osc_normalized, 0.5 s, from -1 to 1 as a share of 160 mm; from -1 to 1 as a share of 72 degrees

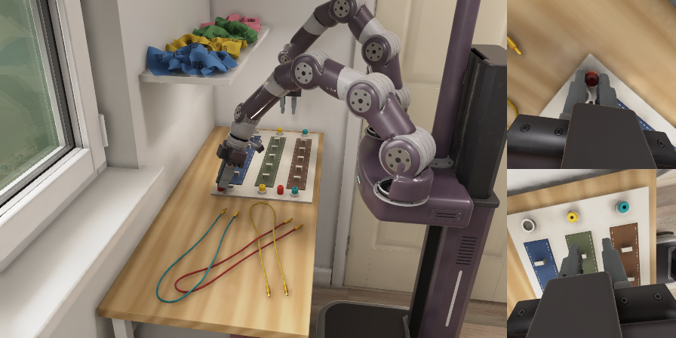R 388 -430 130, -1 -26 -97, -100 1 0, 29. L 553 -4 36, 32 19 -93, 49 -87 -1, 18. Base. Camera 271 1200 713, 13 -88 -46, -99 -15 0

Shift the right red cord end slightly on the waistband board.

[0.000, 0.000, 0.000, 0.000, 0.000, 0.000, 0.37, -0.062, -0.006, 0.188, -0.031, 0.055, 0.000, 0.99, 0.000, 0.000, 0.000]
